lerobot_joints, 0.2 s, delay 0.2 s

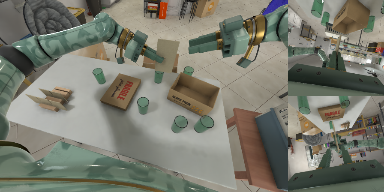R joints 80 41 -58 100 139 -70 -23, 503 -46 1133, 0 91 -42, -100 0 0, 32. L joints 81 47 -73 101 145 -55 -42, 498 51 1071, 0 -92 -38, 100 0 -1, 2. Torso joints 308. Base. Head 15 56. Camera 147 19 1332, 55 15 -83, 26 -97 0
{"right_j1.pos": 79.5, "right_j2.pos": 41.5, "right_j3.pos": -57.6, "right_j4.pos": 99.5, "right_j5.pos": 138.7, "right_j6.pos": -69.6, "right_j7.pos": -22.8, "right_grip.pos": 29, "left_j1.pos": 81.1, "left_j2.pos": 47.0, "left_j3.pos": -73.2, "left_j4.pos": 101.0, "left_j5.pos": 145.2, "left_j6.pos": -54.9, "left_j7.pos": -42.1, "left_grip.pos": 2, "t1.pos": 307.8, "forward.pos": 0.0, "left.pos": 0.0, "turn_left.pos": 0.0, "pan.pos": 15.0, "tilt.pos": 55.6}

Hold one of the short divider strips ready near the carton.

{"right_j1.pos": 77.9, "right_j2.pos": 38.5, "right_j3.pos": -59.2, "right_j4.pos": 100.4, "right_j5.pos": 133.7, "right_j6.pos": -66.0, "right_j7.pos": -22.2, "right_grip.pos": 29, "left_j1.pos": 81.1, "left_j2.pos": 47.0, "left_j3.pos": -73.2, "left_j4.pos": 101.0, "left_j5.pos": 145.2, "left_j6.pos": -54.9, "left_j7.pos": -42.1, "left_grip.pos": 0, "t1.pos": 307.7, "forward.pos": 0.0, "left.pos": -0.1, "turn_left.pos": 0.0, "pan.pos": 15.0, "tilt.pos": 55.6}
